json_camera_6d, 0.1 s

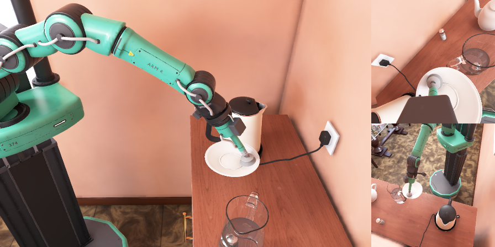R 184 113 815, 54 72 44, -58 69 -42, 0. Camera 795, -1 -80 -60
{"arm": {"position": [0.184, 0.113, 0.815], "rotation": [0.607, 0.024, -0.795, -0.582, 0.695, -0.423], "gripper": 0.000}}

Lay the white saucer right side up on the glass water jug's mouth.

{"arm": {"position": [0.188, 0.125, 0.764], "rotation": [0.569, 0.049, -0.821, -0.629, 0.669, -0.396], "gripper": 0.000}}
